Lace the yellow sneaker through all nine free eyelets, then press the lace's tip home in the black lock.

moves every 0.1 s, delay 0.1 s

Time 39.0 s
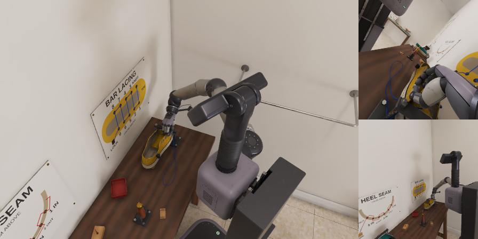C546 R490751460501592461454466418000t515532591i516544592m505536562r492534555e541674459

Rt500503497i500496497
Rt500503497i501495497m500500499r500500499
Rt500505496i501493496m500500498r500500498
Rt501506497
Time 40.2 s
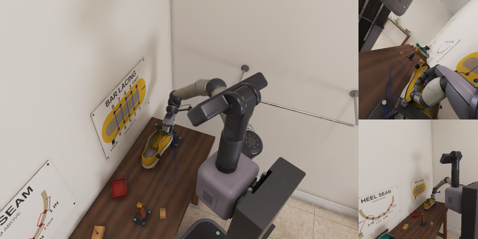C546 R490751460501592462454466418000t515532591i516543592m505537558r492535552e541674459

R502499499499499498500
R503498498498497496500t501513492i502488491m500500499
R505498498498496494500
R505497498498495493500t502514491i503487490r500500499
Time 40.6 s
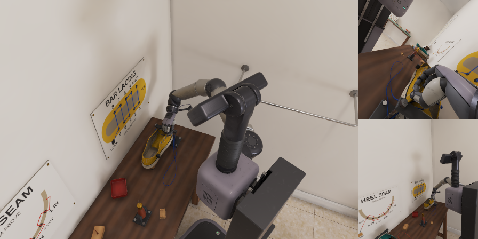C546 R490750460504592460455466417000t515532591i516543592m505537557r492535551e540674459

R506497498497496492500
R506497497497496492500t502515490i503486489m500500499
R505495498495499488500
R504493497493503484500t503516489i504485488
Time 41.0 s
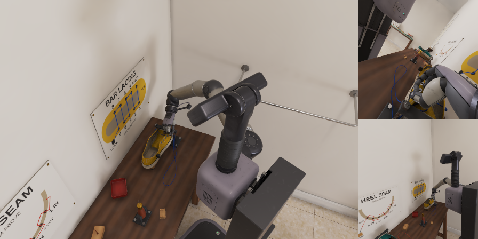C546 R493749459515589457456467416000t515532591i516543592m505537556r492535550e537676458

R504488496492505479500
R505482493493505476500t503517489i504484487m500500499r500501499
R508471485500501475500t503518488
R511461478508498476500i504483486e492452481
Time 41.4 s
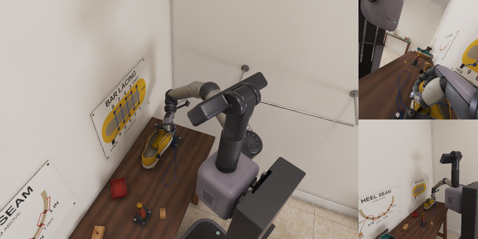C546 R495745458534579449444473422000t515532591i516543592m505537556r492535549e534675456

R513451471510499474500t502519486
R515446469508503471500
R517443469504505471500t502520485i504483485m500500499r500500499
R518443470501504475500
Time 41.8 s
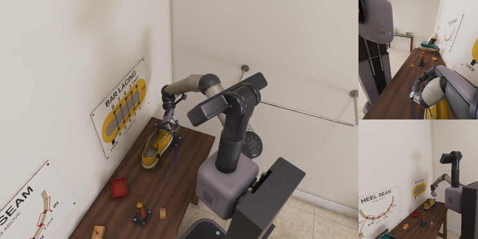C546 R500728448558569456439500420000t515532591i516542592m505537555r492536549e533655447

R516446471499501481500t503521484i505482484
R514453474498498487500
R510465481498497492500t503522483i505481483m500500499
R506476487
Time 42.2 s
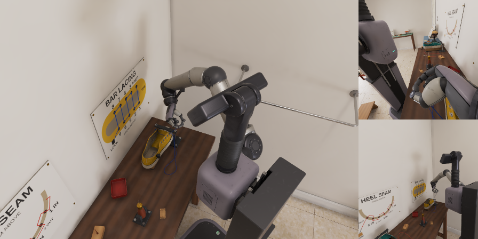C546 R506710439571554455440513421000t515532591i516542592m505537554r492536548e536643440

R503487493499499498500t503523481i505480482r500500499
hold
Rt503524480i505479481
hold
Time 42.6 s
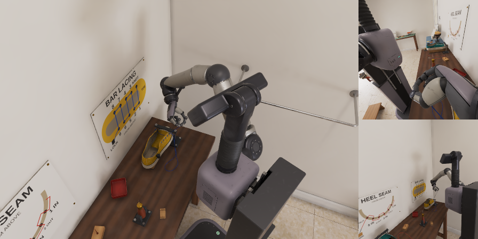C546 R508705437573552455441513420000t515533591i516542592m505537553r492536547e537642438

hold
R500502498503495499500t503521483i505482484m500501499r499501499e492499494
R499505497506490499500t502519485i504484486
R499509496512482498500t501517487i503485488
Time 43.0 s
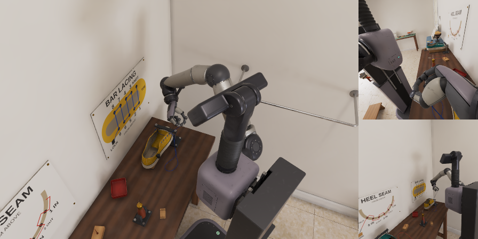C546 R508706437575552458444515419000t515533592i516542592m505538553r491536547e535641437

R498512494516475497500t501516488i503486489
R499515494519469496500t501515489i503487490
R499517493519466496500t501514490i503488491
R499519493517465497500
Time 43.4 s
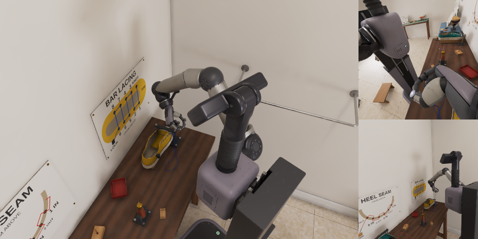C546 R508710437584554493471533410000t515532591i516542592m505538553r491537546e527640428

R500520494516464498500t501513491i503489492
R501521494514464499500
R502522494513463500500e489497475
R503525495510463503500e497496486
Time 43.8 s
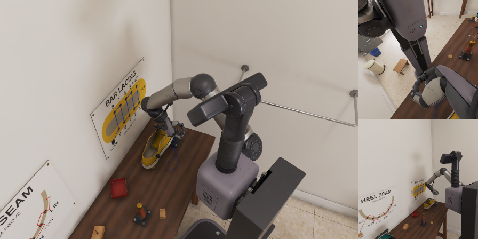C546 R508717436578548539511550414000t515532591i516542592m505538553r491537546e520639418

R504528496508463508500e504494493
R504531497505467515500i502490493
R504534497501473522500
R503535497496484528500
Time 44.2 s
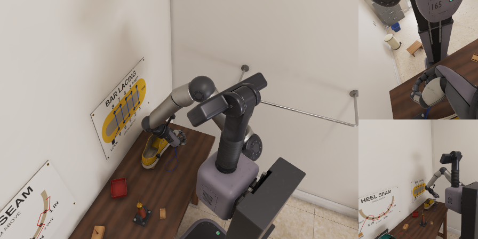C546 R508728436549550572539561431000t515532591i516542592m505538553r491537546e523636415

R503534499491496532500
R502530500488508533500
R501527501485517531500
R500523502484522528500
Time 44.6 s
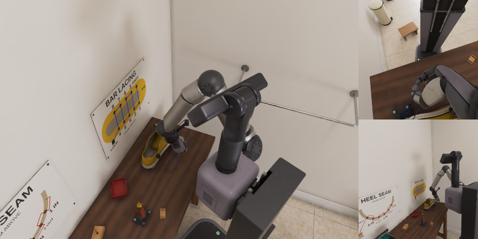C546 R508740436524570567517565426000t515532591i516542592m505538553r491537546e533633423

R500521502483526525500
R501519502483528522500
R501518502483529520500
R500517502483530518500
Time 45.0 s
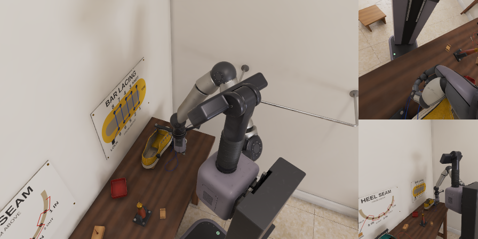C546 R508748436517588544474548416000t515532591i516542592m505538553r491537546e546638439

R501517502483531517500
R501517502482531516500
R501517502482531514500
R501518501483528512500
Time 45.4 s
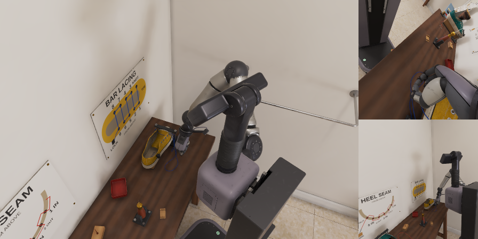C546 R508755436510598519437521425000t515532591i516542592m505538553r491537546e562649452

R502520500486525510500
R503525497490517507500
R504529495495510505500
R504532494498505502500
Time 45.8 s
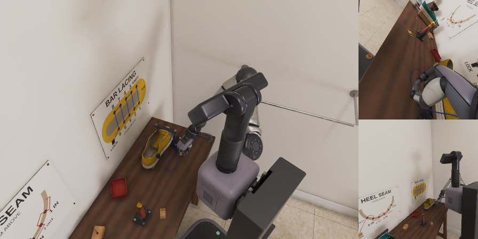C546 R509763436502600501417502444000t515532591i516542592m505538553r491537546e572662459

R504530494
R503525495
R502518497
hold
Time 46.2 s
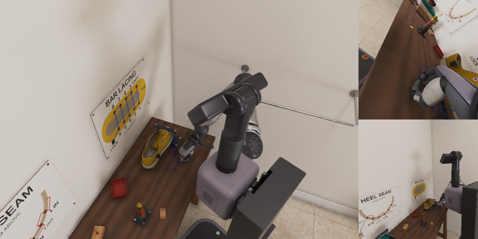C546 R510773434500600500416500446000t515532591i516542592m505538553r491537546e570670462

hold
hold
R499500500
hold
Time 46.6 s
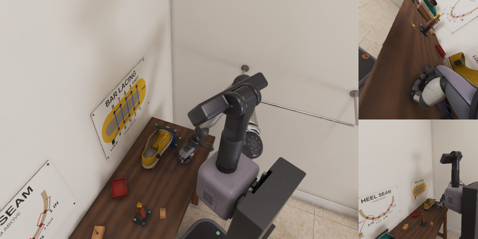C546 R510774434500600500416500446000t515532591i516542592m505538553r491537546e570671462

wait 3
R499500500
hold
hold
Rt500510493i501493495
Rt500503498i500497499
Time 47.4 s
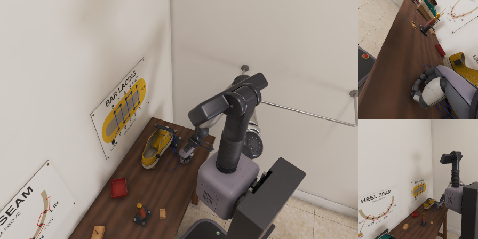C546 R510774434500600500416500446000t515532591i516542592m505538553r491537546e570671462

Rt500499500i500501500
R499500499t500498500i500502501
Rt500496500i500504501
Rt500495500i500505500
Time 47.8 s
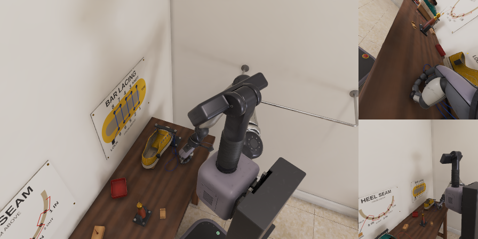C546 R510775434500600500416500446000t515531591i517543592m505538553r491537546e570671462

Rt499488501i498516500m500499504r500499504
Rt499489500i497517499m500498506
Rt499490500i497516498m500499507r501498507
Rt499494499i498510498m500500506r501498506
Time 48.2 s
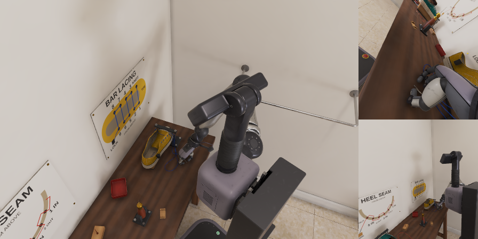C546 R510775434500600500416500446016t514520591i514560591m505536558r491535551e570671462

Ri500499500r500499504
Rt500500499i501495501r500500502
Rt500504500m500500501r500500501
hold
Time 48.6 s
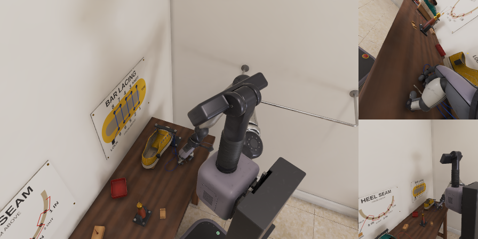C546 R510775434500600500416500446017t514518590i514559591m505537562r492534555e570671462

Ri500498500
hold
hold
R499498501
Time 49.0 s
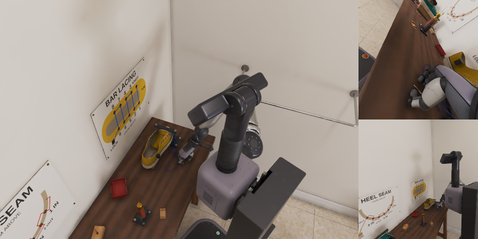C546 R510775434500600500416500446013t514521590i514557591m505537562r492534555e570671462

R497497502
R494497506
R492498508
R492499508
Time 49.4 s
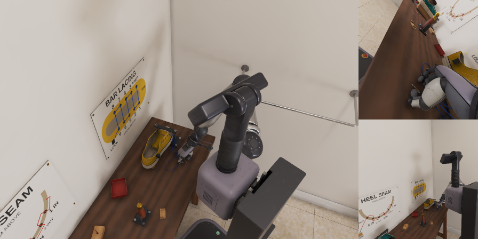C546 R509774436500600500416500446013t514521590i514557591m505537562r492534555e570671462

R494499507
hold
hold
hold
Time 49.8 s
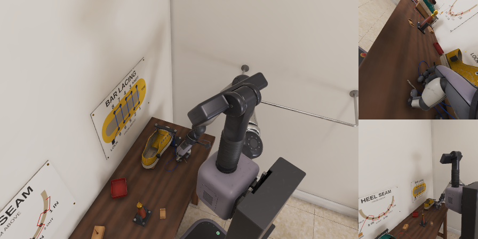C546 R507774438500600500416500446013t514521590i514557591m505537562r492534555e569671462

hold
R499500499
hold
hold
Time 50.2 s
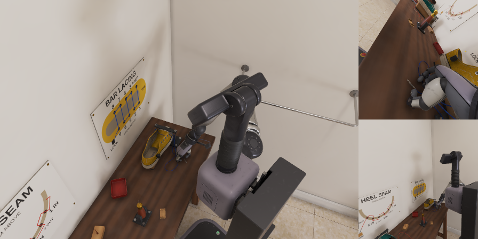C546 R507774438500600500416500446013t514521590i514557591m505537562r492534555e569671462

hold
hold
R500500500500502500500t500503500i500497500
R501501500500504500500
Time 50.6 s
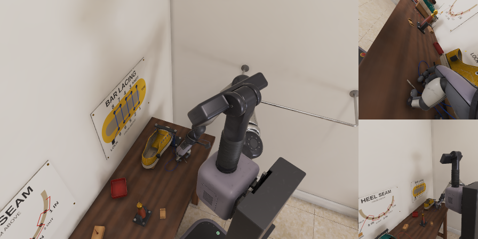C546 R507774438500600500415500447012t514522590i514557591m505537562r492534555e569671462

R501501500500507500500
R501501499500507500500t500500499
R500501500500507501500t501504498i501494498m500500499r500500499
R500502499500506501500t500499500i500499500m500500501r500500501
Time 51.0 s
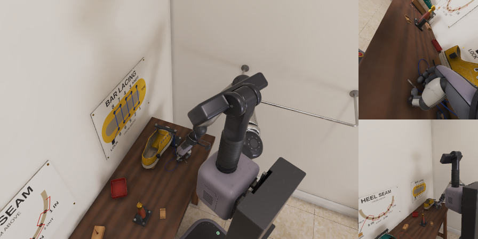C546 R507774438500600500411500454008t514524590i515554591m505537562r492534555e570671462

Rt501505499i501494498m500500499r500500499
R500500499500502500500t500500501i499502501m500500501r500500501
Rt500500501
Rt500501501i500498502
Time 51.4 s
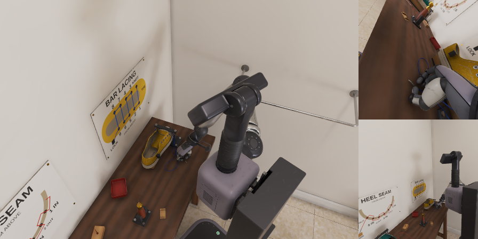C546 R507775438500600500410499457005t515526590i515552591m506537562r492534555e570672462

Rt500503501
Rt500504500
Rt500504500i501495500
Rt500504500i501495500
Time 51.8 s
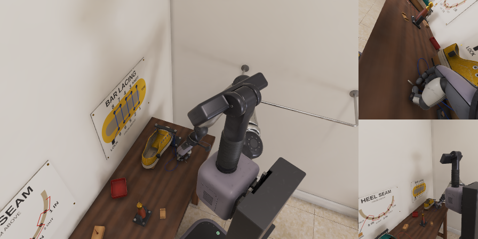C546 R507775438500600500410499457000t515529591i515548592m506537562r492534556e570672462

Ri500495500
Rt500503500i500496500
Rt500504500
Rt500500499i500499500
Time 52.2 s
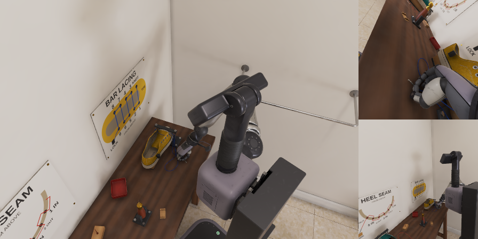C546 R507775438500600500410499457000t514532591i516544592m506537562r492534556e570672462

Rt501505497i501495497m500500499r500500499
Rt501504497m500500497r500500497
Rt501505497i501494497
Rt500506497m500500497
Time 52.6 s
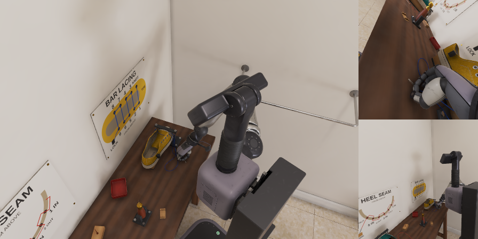C546 R507775438500600500410499457000t515532591i516543592m506537560r492534553e570672462

Rt501507496i502494496m500500498r500500498
Rt501508496i502493496m500500498
Ri501492495m500500498r500501498
Rt500509495
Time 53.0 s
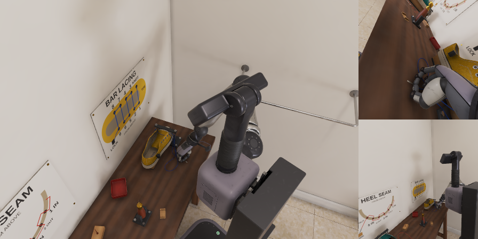C546 R507775438500600500410500457000t515532591i519542591m506537558r492534551e570672462

hold
Rt503510495i501491494m500500499r500501498
hold
Rt504512494i502490493m500500498
hold
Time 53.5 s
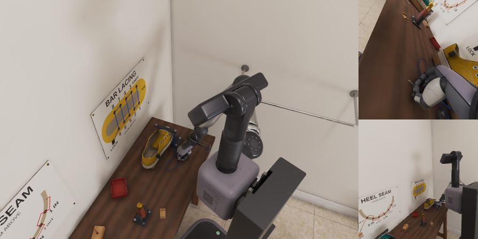C546 R507775438500600500410499457000t513532590i516543592m506537556r492536549e570672462

Rt504513493i502489492m500501498r500500499
Rt504513492i502488491
hold
Rt504514491i502487490m500500499r500500499
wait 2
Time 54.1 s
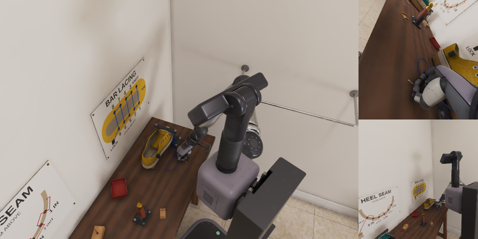C546 R507775438500600500410499457000t513532590i517543592m506538554r492536548e570672462

R500492499
R500483499
R499473499499501499500
R500467499497501499500
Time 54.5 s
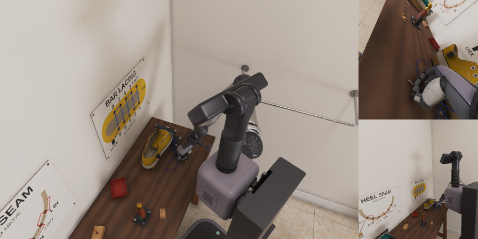C546 R507771438500600500410499457000t513532590i517543592m506538553r492536548e571667461

R500460499488503497500
R501454499479504495500
R502446499470505494500
R504439498465504493500e528496491
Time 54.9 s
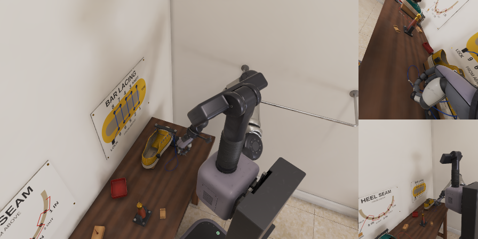C546 R508757437503599483408496461000t513532590i517543592m506538553r492536548e579662457

R505433498462503494500e524498492
R506428497461501495500
R507424497461499496500
R508422496463496496500t505515492i503487490m500500499r500501499
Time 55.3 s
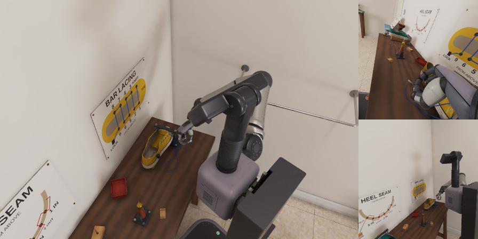C546 R510733435508581442406487468000t513532590i517543592m506538553r492536548e587661454

R509420496466494497500
R508419495469491497500
R508418495473489497500
R508417494478487497500
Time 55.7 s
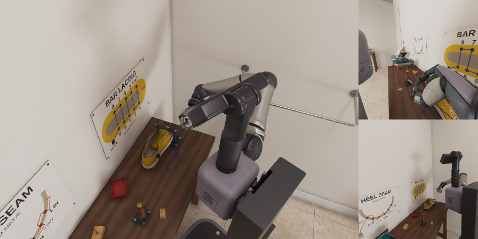C546 R513704434516552416408477468000t513533591i516543592m506538552r492537547e589660453

R508416493483487497500
R507416492487486496500
R507416492491487496500e496488495
R507416492494488496500e497497500
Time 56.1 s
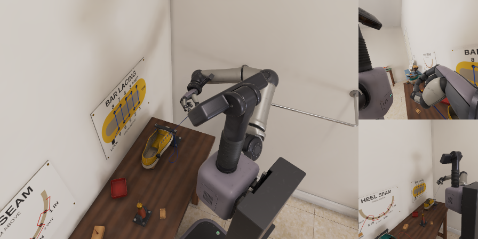C546 R517675432532534411413473459000t513533591i516543592m506538552r492537547e588654450

R507415492497490497500e497503503
R507415492499492497500e492500503
R506415492500495497500e488496502
R506414492499498496500e484488498
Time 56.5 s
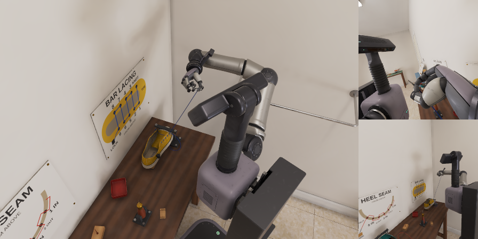C546 R520645429543530415417475449000t514533591i516543592m506538552r492537547e585654451

R505414493498502496500e482484495
R504414494497505496500e481478491
R505414495497508496500e479478490
R506415495496510496500e478476486
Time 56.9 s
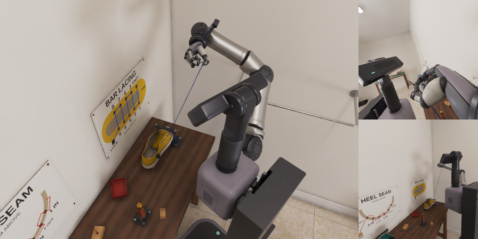C546 R522615428542527414415478451000t514533591i516543592m506538552r492537547e579647448

R510417493495513495500e479474482
R513421491495514495500
R517431488495513496500
R518444487495511497500
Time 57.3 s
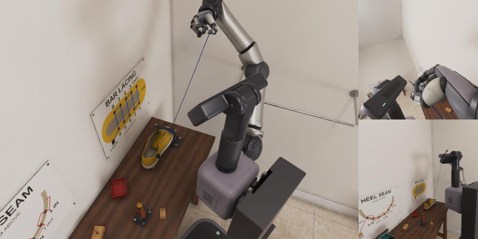C546 R526587426530522407408481465000t514533591i516543592m506538552r492537547e571637441

R514461489496508498500
R510474492498506499500
R504487496
hold
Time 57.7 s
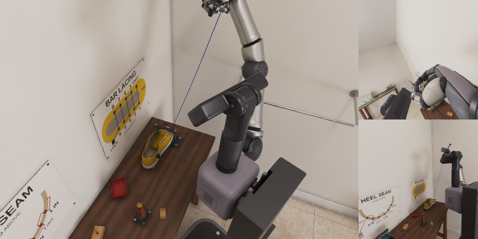C546 R531574422522518404405482475000t514533591i516543592m506538552r492537547e568633436

R499498499
R499499499499500500500
hold
hold
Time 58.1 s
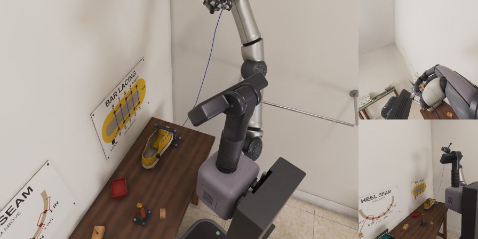C546 R531573422521517404405482476000t514533591i516543592m506538552r492537547e568633436

Rt506514491
hold
hold
hold
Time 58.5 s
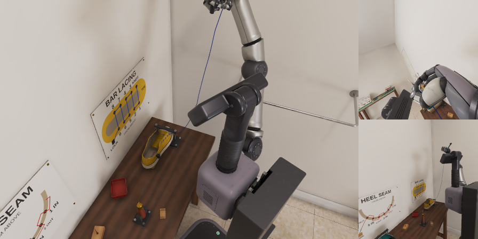C546 R531573422521517404405482476000t515532591i516543592m506538552r492537547e568633436

R499500498
hold
hold
hold
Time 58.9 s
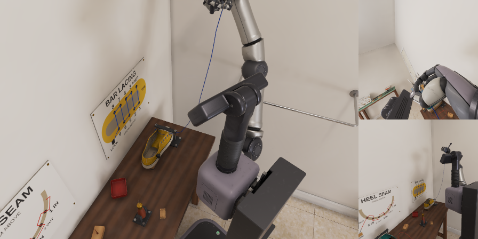C546 R531573422521517404405482476000t515532591i516543592m506538552r492537547e568633436

hold
R499497498
R500495498
R500494497
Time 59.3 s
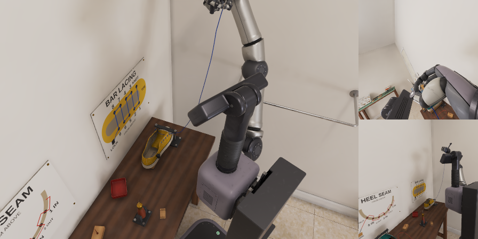C546 R531573422521517404405482476000t515532591i516543592m506538552r492537547e567633436

R500494497
R501493497
R501492497
R501492497
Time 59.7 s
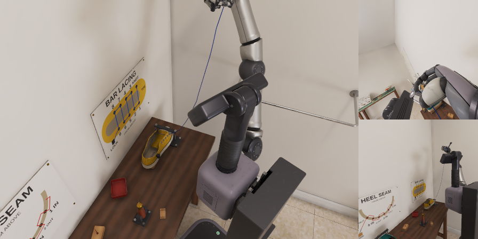C546 R532570421521517404405482476000t515532591i516543592m506538552r492537547e563631434

R500493497e459495486
R500496497e461496486
Re473498491
hold
